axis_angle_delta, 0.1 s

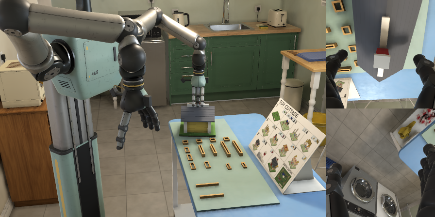R 496 -253 1242, 0 0 -100, 0 100 0, 126, tips 0 -75 145, 23 74 147, 0 74 147, -23 74 147. L 216 609 1002, 1 -4 -100, -49 87 -4, 109, tips 0 65 145, 23 -102 129, 0 -62 147, -23 -102 129. Base. Camera 1114 -978 1722, -54 75 -39, 82 57 -3

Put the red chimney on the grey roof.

right position: 0.0 0.0 0.0; rotation: 0.48 -0.88 0.01 0.1
left position: 0.0 0.0 0.4; gripper: 11.0; thumb: 0.0 0.1 0.0; index: 0.0 0.1 0.1; middle: 0.0 0.0 0.0; ring: 0.0 0.0 0.0
base: 0.0 0.0 0.0
